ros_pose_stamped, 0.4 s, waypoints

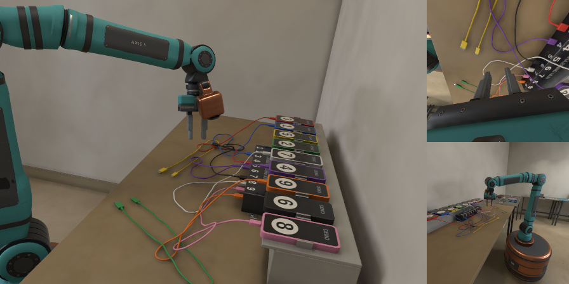R 531 163 139, 7 -26 -96, 98 22 1, 30. Camera 495 -807 513, 8 92 -37, 99 -5 10
pose: {position: {x: 0.5310, y: 0.1627, z: 0.1385}, orientation: {x: 0.621, y: 0.772, z: -0.082, w: 0.110}}
gripper: {position: 0.0299}

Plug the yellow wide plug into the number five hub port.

pose: {position: {x: 0.4489, y: 0.1891, z: 0.1170}, orientation: {x: 0.803, y: 0.581, z: -0.109, w: 0.079}}
